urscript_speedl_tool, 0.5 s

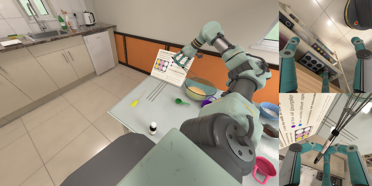R 270 330 635, -39 88 27, -57 0 -82, 8, tips 0 -16 132, 7 8 130, -6 8 130. L -506 408 -446, 0 100 0, 77 0 64, 142, tips 0 82 147, 71 -41 147, -71 -41 147. Base. Head -40 45. Camera 548, 0 70 71, 100 0 0

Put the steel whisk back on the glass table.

speedl(in_tool([-0.099, 0.069, 0.177, -0.07, 0.65, -0.26]), a=5) # right
rq_move(255) # right
set_thumb([0.000, 0.000, 0.000]) # right
set_index([0.000, 0.000, 0.000]) # right
set_middle([0.000, 0.000, 0.000]) # right
speedl(in_tool([0.001, 0.000, 0.000, 0.00, 0.00, 0.00]), a=5) # left
rq_move(0) # left
set_thumb([0.000, 0.000, 0.000]) # left
set_index([0.000, 0.000, 0.000]) # left
set_middle([0.000, 0.000, 0.000]) # left
set_base([0.000, 0.000, 0.000])
set_head([0.00, 0.00])
